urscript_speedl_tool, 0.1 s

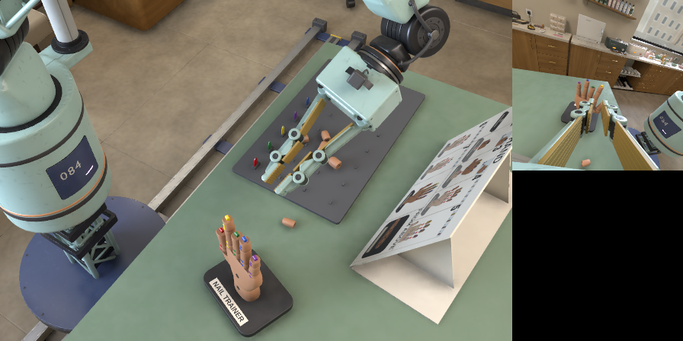R 9 739 580, -68 51 -52, -67 -16 72, 20. Base. Camera 968, -4 78 63, 100 5 0

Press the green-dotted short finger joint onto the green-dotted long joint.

speedl(in_tool([-0.193, 0.059, -0.087, 0.12, -0.67, -0.24]), a=5)
rq_move(226)
set_base([0.000, 0.000, 0.00])
